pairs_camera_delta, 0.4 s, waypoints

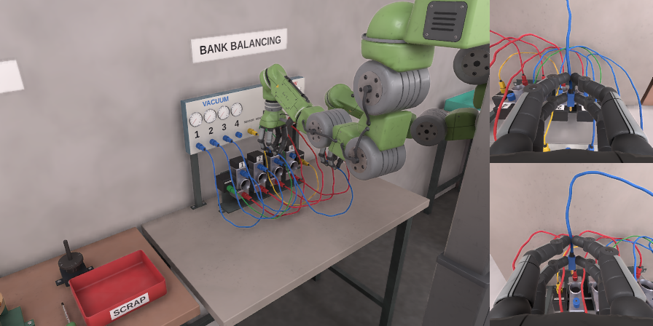R 325 2 1382, 3 90 43, -83 26 -50, 0, tips 19 -8 147, 18 8 148, -18 12 146, -18 -11 146. L 100 -47 1316, 3 90 43, -79 28 -54, 0, tips 18 5 147, 18 -10 148, -18 -12 146, -18 11 146. Base. Camera 1590, -3 -90 -43

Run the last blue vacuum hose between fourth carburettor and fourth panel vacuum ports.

R: position x=-4 y=-2 z=+3 rotation rx=-0.1 ry=-2.2 rz=-1.0 grip=-1 thumb thumb_x=+0 thumb_y=+29 thumb_z=-19 index index_x=+0 index_y=-41 index_z=-30 middle middle_x=+0 middle_y=-39 middle_z=-25 ring ring_x=+0 ring_y=+38 ring_z=-24 | L: position x=-2 y=-2 z=+3 rotation rx=+0.6 ry=+2.2 rz=+1.0 thumb thumb_x=+0 thumb_y=-29 thumb_z=-19 index index_x=+0 index_y=+41 index_z=-30 middle middle_x=+0 middle_y=+37 middle_z=-24 ring ring_x=+0 ring_y=-37 ring_z=-24 | base forward=+0 left=+0 turn_left=+0.0
